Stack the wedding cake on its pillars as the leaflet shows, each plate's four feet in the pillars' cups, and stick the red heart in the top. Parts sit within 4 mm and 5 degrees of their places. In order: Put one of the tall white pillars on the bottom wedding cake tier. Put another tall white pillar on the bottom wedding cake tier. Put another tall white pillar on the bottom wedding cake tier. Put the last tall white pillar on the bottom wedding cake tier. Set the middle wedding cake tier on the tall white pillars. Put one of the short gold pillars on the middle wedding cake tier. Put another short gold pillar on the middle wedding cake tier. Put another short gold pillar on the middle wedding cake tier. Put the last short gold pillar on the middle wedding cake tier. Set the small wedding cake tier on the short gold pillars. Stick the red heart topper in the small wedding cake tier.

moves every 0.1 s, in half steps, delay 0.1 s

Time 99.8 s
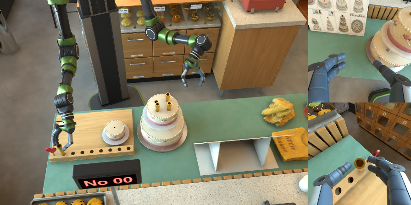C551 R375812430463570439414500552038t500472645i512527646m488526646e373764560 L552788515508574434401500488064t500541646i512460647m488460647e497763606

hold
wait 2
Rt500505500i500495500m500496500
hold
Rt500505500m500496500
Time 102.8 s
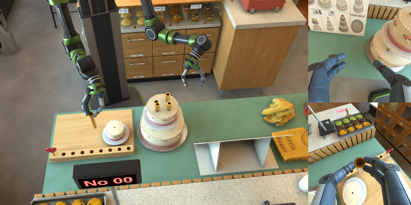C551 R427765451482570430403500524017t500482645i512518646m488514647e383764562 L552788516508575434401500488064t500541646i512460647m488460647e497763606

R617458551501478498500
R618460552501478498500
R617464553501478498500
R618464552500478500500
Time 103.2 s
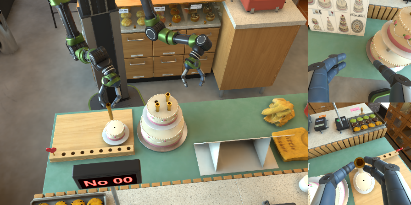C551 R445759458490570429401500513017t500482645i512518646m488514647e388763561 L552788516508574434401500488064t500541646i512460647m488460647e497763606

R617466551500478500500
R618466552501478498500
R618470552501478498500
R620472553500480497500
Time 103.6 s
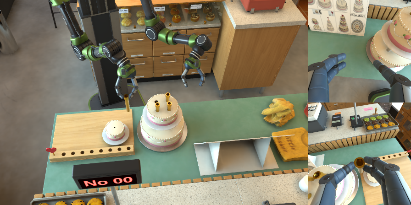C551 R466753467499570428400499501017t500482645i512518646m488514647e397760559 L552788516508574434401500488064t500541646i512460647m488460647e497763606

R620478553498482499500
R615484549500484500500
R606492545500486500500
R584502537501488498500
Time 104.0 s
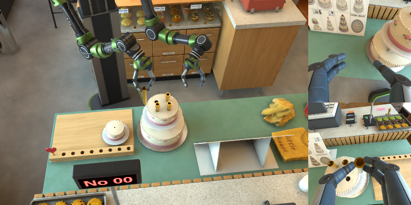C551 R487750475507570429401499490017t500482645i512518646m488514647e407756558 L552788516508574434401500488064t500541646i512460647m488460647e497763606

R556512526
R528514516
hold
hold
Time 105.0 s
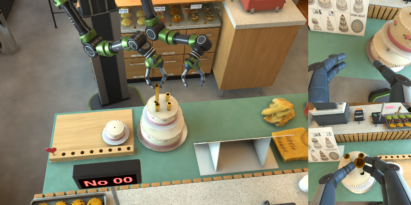C551 R500752480511570429401500485017t500482645i512518646m488514647e412754558 L552788516508574434401500488064t500541646i512460647m488460647e497763607

hold
hold
hold
R495506506499500502500
R493512512496500502500
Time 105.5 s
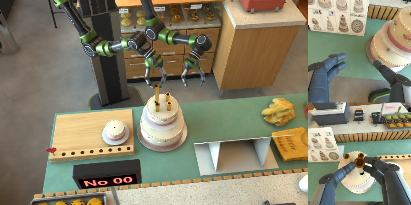C551 R499752480511570429401500485017t500482645i512518646m488514647e412754558 L552788516508574434401500488064t500541646i512460647m488460647e497763607

R493520512
R494526508
R495538504499500502500
R496552502
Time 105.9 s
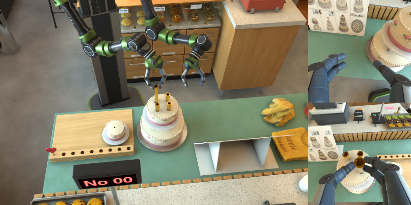C551 R499756482510569428401499485017t500482645i512518646m488514647e410756560 L552788516508574434401500488064t500541646i512460647m488460647e497763607

R497566500
R497572500
R496564502
R496548502
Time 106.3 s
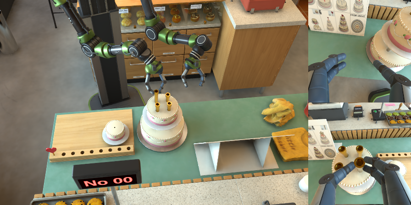C551 R499765482510569428401498485017t500482645i512518646m488514647e407757562 L552788516508574434401500488064t500541646i512460647m488460647e497763606

R496524502
hold
hold
R497500500
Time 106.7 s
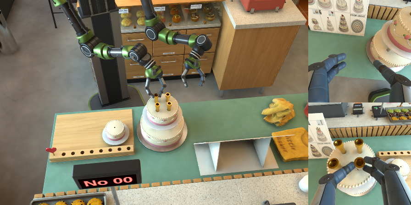C551 R499772482510569428401498485017t500482645i512518646m488514647e405758563 L552788516508574434401500488064t500541646i512460647m488460647e497763606

Rt500505499i500495498
hold
Rt500502499i500497499m500498499
R497496500t500501500i500500501m500501500
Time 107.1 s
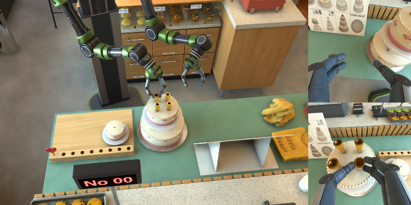C551 R499772482510569428401498485017t500482646i512517646m488513647e405758563 L552788516508574434401500488064t500541646i512460647m488460647e497763606

R496490502t500499499i500502500m500502500
R496478505t500498500i500503500m500503500
R491458506t500496500i500504500m500504500
R478434506500498500500t500492500i500508500m500511500
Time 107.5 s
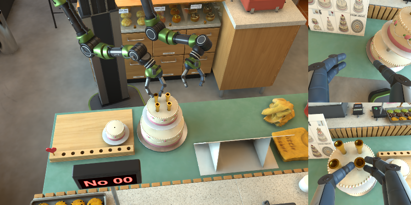C551 R499770482510569428401498485021t500480645i512520646m488516647e406758563 L552788516508574434401500488064t500541646i512460647m488460647e497763606

R450434498503496500500t500484500i500516500m500518500
R412456485504494501500t500478500i500522500m500524500
R382490475507492500500t500474500i500527500m500527499
R368518468507492500500t500473500i500528500m500528499
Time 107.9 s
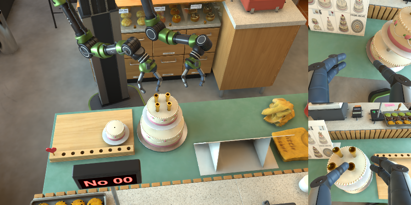C551 R487761480512570430402498481066t500457646i512542647m488540647e400760562 L552788516508574434401500488064t500541646i512460647m488460647e497763606

R369540466509492501500t500474500i500528500m500528500
R373556467509492501500t500481500i500518500m500522500
R380568467509490501500t500488499i500510499
R386580469509490501500
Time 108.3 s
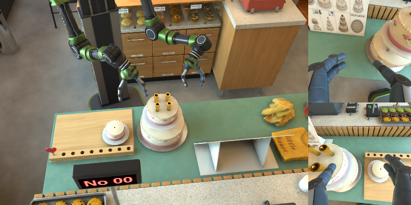C551 R467768475515574434403499477119t500432646i512568647m488568647e390763565 L552788516508574434401500488064t500541646i512460647m488460647e497763606

R395588470509490501500
R403600474509492501500i500501500
R415610477508492503500
R428620480506492502500
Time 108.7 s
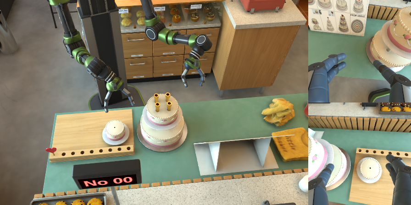C551 R450784470518577439404499471124t500429645i512570646m488571647e380766569 L552788516508574434401500488064t500541646i512460647m488460647e498763606

R445620484506492502500
R460618490504494501500
R476600495504494501500
R486574499
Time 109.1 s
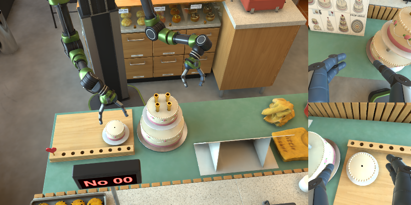C551 R441805467520579442406500466124t500429645i512570647m488571647e377767572 L552788516508574434401500488064t500541646i512460647m488460647e498763606

R494544501
R496520502
hold
hold
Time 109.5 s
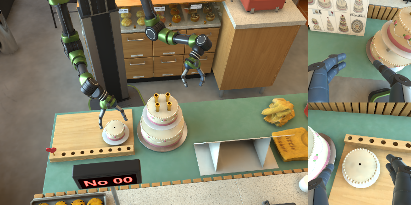C551 R440812467521580443406500465124t500429645i512570647m488571647e376767572 L552788516508574434401500488064t500541646i512460647m488460647e498763606

hold
R498506499
R500516497
R500532497
R502544497
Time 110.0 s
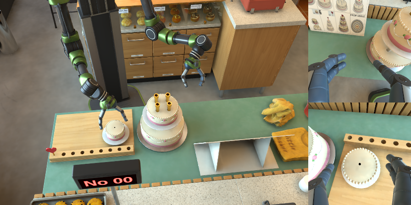C551 R440814467521580444406500465124t500429645i512570647m488571647e376766572 L552788516508574434401500488064t500541646i512460647m488460647e497763606

R501552498
R501552498
R498544499
R497532500
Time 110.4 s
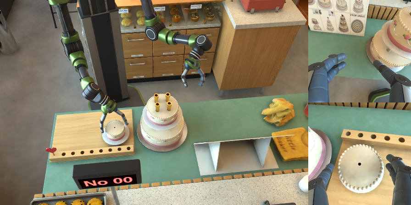C551 R441822466521580444406500465124t500429645i512570647m488571647e377766570 L552788516508574434401500488064t500541646i512460647m488460647e497763606

R497518500
hold
hold
hold
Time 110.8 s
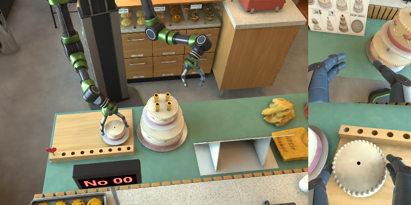C551 R440826466521580443406500465124t500429645i512570647m488571647e377766569 L552788516508574434401500488064t500541646i512460647m488460647e497763606

hold
R499498502
R500498503
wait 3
Rt500505500i500496500m500497500
Rt500513500i500488500m500489500
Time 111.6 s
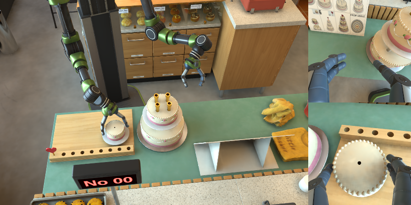C551 R441826466521580443406500465124t500429645i512570647m488570647e377766569 L552788516508574434401500488064t500541646i512460647m488460647e497763606

Ri500488500m500489500
Rt500511500i500489500m500490500
Rt500502500i500496500m500497499
Rt500502500i500499500m500501499
R499498502t500515501i500490501m500491501
Rt500529500i500479501m500480502
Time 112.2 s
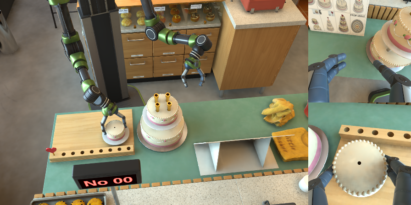C551 R441826466521580444406500465101t500441645i512559646m488559646e377766569 L552788516508574434401500488064t500541646i512460647m488460647e497763606

Rt500538497i500470500m500472501
Rm500472501
R499496502t500537496i500467499m500469500
R497488500t500535497i500468500m500470500
R497476500t500534497i500469499m500471500
R499452502t500532498i500470500m500472500
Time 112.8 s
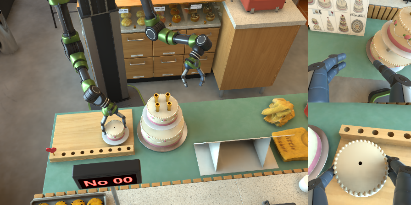C551 R441826466521580444406500465098t500444645i512559646m488559647e377766569 L552788515508575434401500488064t500541646i512460647m488460647e497763606

R502430501i500471500m500473500
R505402504t500531498
R508382503t500530498i500472500m500474500
R512368504
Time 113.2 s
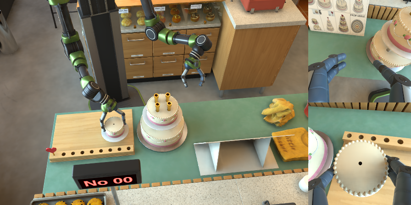C551 R441816466521580444406500465098t500444645i512559646m488559646e377766570 L552788515508574434401500488064t500541646i512460647m488460647e497763606

R519362504
R528362506t500530499i500473500m500475501
R538364506t500529499m500476501
R547366507
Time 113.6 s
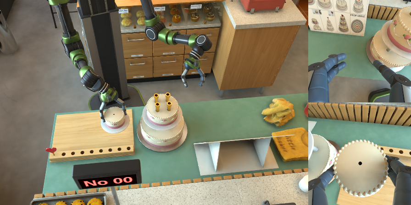C551 R444794467521580444406500465098t500444645i512559646m488559646e379766568 L552788516508574434401500488064t500541646i512460647m488460647e497763606

R556370509
R565374510
R572380510
R582388513
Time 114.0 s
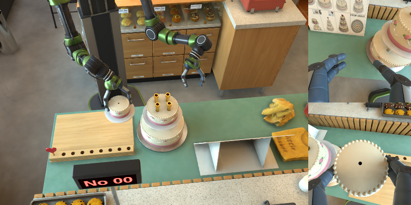C551 R454772468521580443406500465098t500444645i512559646m488559646e385763561 L552788515508574434401500488064t500541646i512460647m488460647e497763606

R591396514
R600406516
R609414517500498500500
R616426518
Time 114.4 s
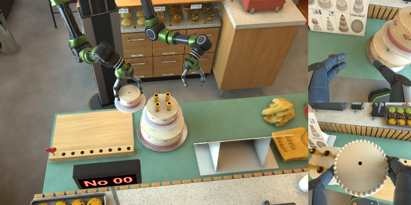C551 R469754469520580444406500465098t500444645i512559646m488559646e397758551 L552788515508575434401500488064t500541646i512460647m488460647e497763607

R622440520
R625458519
R622476520
R606500518
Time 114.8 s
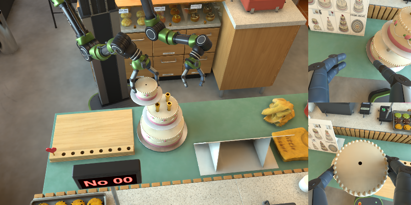C551 R493743472520580444406499465098t500444645i512559646m488559646e414747545 L552788516508575434401500488064t500541646i512460647m488460647e497763607

R581518515
R547528510
R521526505
R505516504
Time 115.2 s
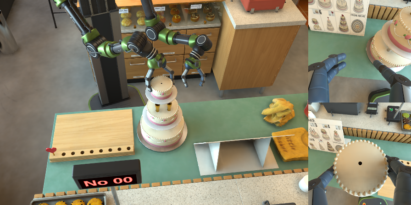C551 R506746474520580444406499465098t500444645i512559646m488559646e419744546 L552788516508574434401500488064t500541646i512460647m488460647e497763607

hold
hold
hold
R496508502
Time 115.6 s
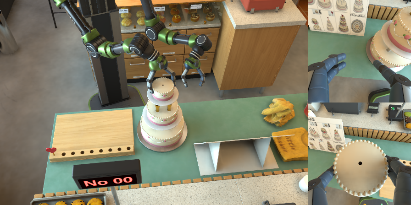C551 R507748474521580444407499464098t500444645i512559646m488559646e419745547 L552788516508574434401500488064t500541646i512460647m488460647e497763607

R496520502498500499500
R496534502
R498542503
R498538503
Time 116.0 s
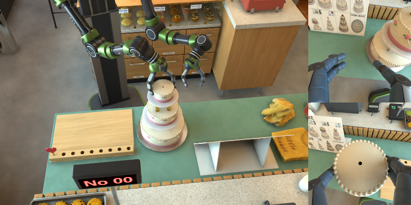C551 R507753474521580444407500464098t500444645i512559646m488559646e418746547 L552788516508574434401500488064t500541646i512460647m488460647e497763607

R498530503
R496522502
R496518502
R496510502
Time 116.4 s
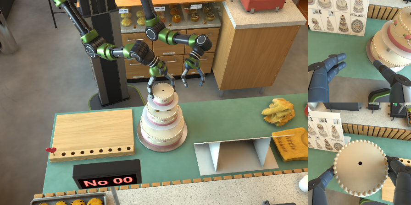C551 R508758475521580443407500464098t500444645i512559646m488559646e416748549 L552788516508574434401500488064t500541646i512460647m488460647e497763607

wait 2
R497500500t500522500i500480501m500482501
R497496500t500507501i500493501m500494501
R496486502t500499500i500501500m500501500
R495472504t500498500i500502500m500502500
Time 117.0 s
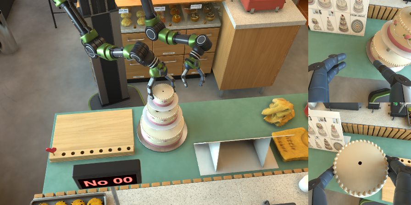C551 R508759474521580443407499464100t500443645i512559646m488560646e416748549 L552788516508574434401500488064t500541646i512460647m488460647e497763607

R494440505t500497500i500503500m500503500
R487414508498500499500t500497500i500504500m500504500
R456412503494502498500t500487500i500511500m500511500
R420428494490504497500i500508500m500508500
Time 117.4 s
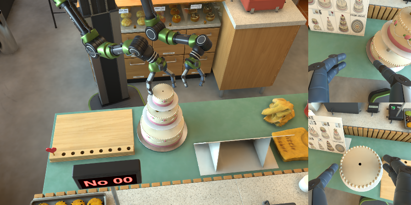C551 R505747475522579442407500465113t500437645i512566646m488566646e418746548 L552788516508574434401500488064t500541646i512460647m488460647e497763607

R387464482485506497500t500492500i500504500m500504500
R369496476484506495500
R364522472484506495500
R364538472481506496500
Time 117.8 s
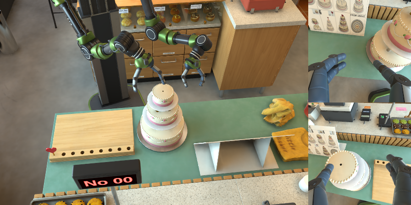C551 R488744472522574436406499467125t500428645i512570646m488570646e410752549 L552788516508574434401500488064t500541646i512460647m488460647e497763607

R368546473481506496500
R370552474478506496500
R371554473478506496500
R371558473478506496500
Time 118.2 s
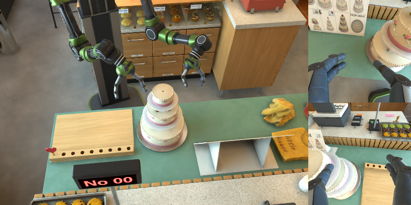C551 R466751467522565427405498470125t500429645i512570646m488570646e393761558 L552788516508574434401500488064t500541646i512460647m488460647e497763607

R371560473479508495500
R373564474478508493500
R374564472476508495500
R376568474476508495500
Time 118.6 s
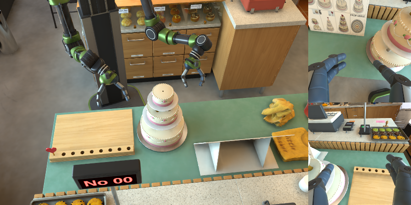C551 R441763461520553418403498475125t500429645i512570646m488570646e376767573 L552788516508574434401500488064t500541646i512460647m488460647e498763606

R376568474476508495500
R376570474476508495500
R376570474476508495500
R378572473478508496500
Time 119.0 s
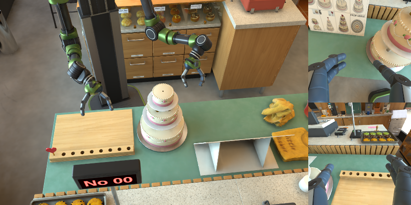C551 R423773457519542411402497478125t500429645i512570646m488570646e371768582 L552788516508574434401500488064t500541646i512460647m488460647e498763606

R378572473478508496500
R381572473478508496500
R380574474479508495500
R381574473479508495500
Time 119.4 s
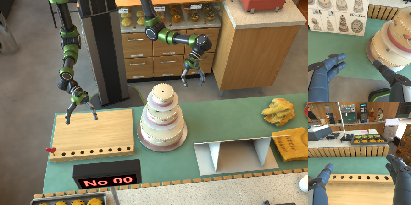C551 R403786452516530406402498482125t500429645i512570646m488570646e370768587 L552788516508574434401500488064t500541646i512460647m488460647e498763606

R381576473479506495500
R381576473479506495500
R384576472481506496500
R386578473482508497500
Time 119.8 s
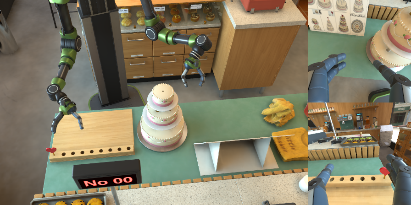C551 R382799447514518403401499486125t500429645i512570646m488570646e370768582 L552788516508574434401500488064t500541646i512460647m488460647e498763606

R394576475484506498500
R407570479487506498500
R431554486491504499500
R454538491
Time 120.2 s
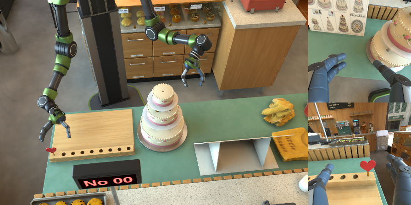C551 R363813442511507401401500489125t500429645i512570646m488570646e364766566 L551788515508574434401500488064t500541646i512460647m488460647e498763606

R477522498
hold
hold
hold
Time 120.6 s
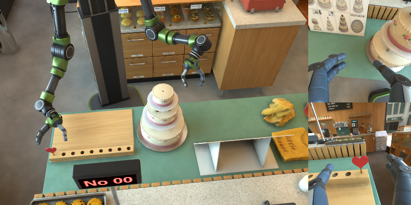C551 R360816441510507401401500490125t500429645i512570646m488570646e363765563 L551788516508574434401500488064t500541646i512460647m488460647e497763606

hold
R502502494t500510500i500491500m500491500
R502506487t500513500i500487500m500488500
R503510472t500513500i500488500m500488500
R503514465t500512500i500488500m500488500
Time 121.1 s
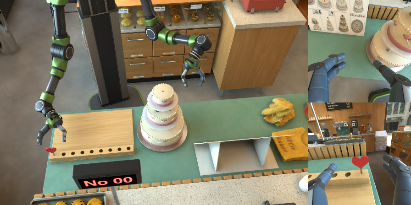C551 R361816440510507401401500490105t500439645i512560647m488560647e362764561 L551788516508574434401500488064t500541646i512460647m488460647e498763606

R502512460t500513500i500488500m500488500
R503508462t500513500i500488500m500488500
R504504468t500502500i500499500m500499500
R503500475t500510500i500492500m500493500
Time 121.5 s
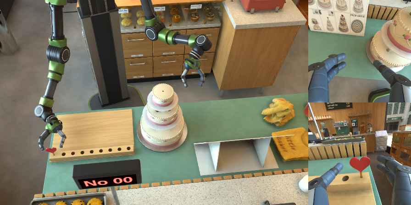C551 R361818433510507401401500490077t500453645i512547647m488547647e360761552 L551788515508575434401500488064t500541646i512460647m488460647e498763606

R502500487t500503500i500496500m500497500
Ri500495500m500495500
Rt500507500i500495500m500494500
Rt500499500i500499500m500498500
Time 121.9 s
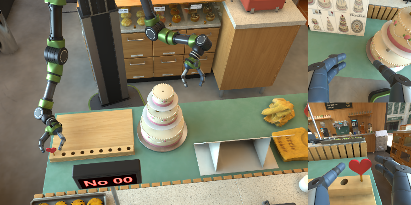C551 R362819430510507401401500490069t500457645i512543647m488544647e359759547 L551788515508574434401500488064t500541646i512460647m488460647e497763606

Rt500499500
hold
Rt500505500i500495500m500495500
Rt500505500
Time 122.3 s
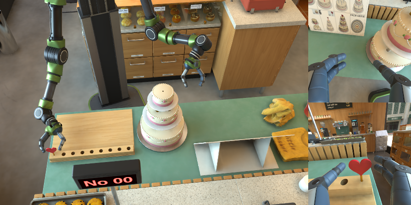C551 R362819430510507401401500490067t500458645i512541647m488542647e358759547 L551788515508574434401500488064t500541646i512460647m488460647e497763606

Rt500505500
Rt500505500i500495500m500495500
Rt500505500i500495500m500495500
Rt500505500i500495500m500495500
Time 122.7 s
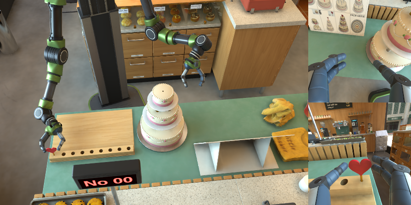C551 R362819430510507401401500490055t500464645i512535647m488536647e358759547 L551788515508574434401500488064t500541646i512460647m488460647e497763606

Rt500505500i500495500m500495500
Rt500505500i500495500m500495500
R499492502t500501500i500499500m500499500
R499480502t500504499i500497499m500497499
